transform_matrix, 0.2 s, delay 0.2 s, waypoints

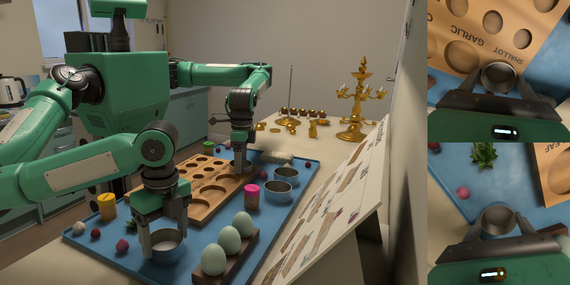R 576 -410 34, 0 0 -100, 26 97 0, 75. L 547 2 43, 0 -1 -100, -26 97 -1, 84. Camera 908 -773 401, -49 82 -32, 86 51 -1
right matrix: -0.966 0.259 0.000 0.576 0.259 0.966 0.001 -0.410 0.001 0.001 -1.000 0.034; gripper: 0.075
left matrix: -0.967 -0.257 0.000 0.547 -0.257 0.967 -0.006 0.002 0.001 -0.006 -1.000 0.043; gripper: 0.084

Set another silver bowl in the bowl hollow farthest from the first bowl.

right matrix: -0.966 0.259 0.000 0.576 0.259 0.966 0.000 -0.409 0.000 0.000 -1.000 0.043; gripper: 0.071
left matrix: -0.969 -0.247 0.001 0.547 -0.247 0.969 0.003 0.003 -0.002 0.002 -1.000 0.052
